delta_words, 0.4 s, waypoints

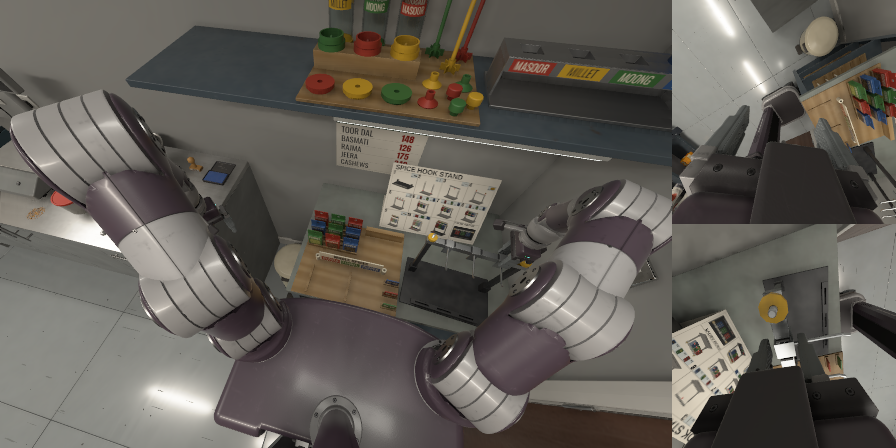R 529 713 321, 0 100 0, -32 0 -95, 38. L -336 594 333, -1 100 1, 81 0 59, 94. Base. Camera 985, 0 85 53, 100 0 0

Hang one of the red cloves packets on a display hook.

R left 1 up 9 tipaway 0 L right 0 tipaway 0 B500500500
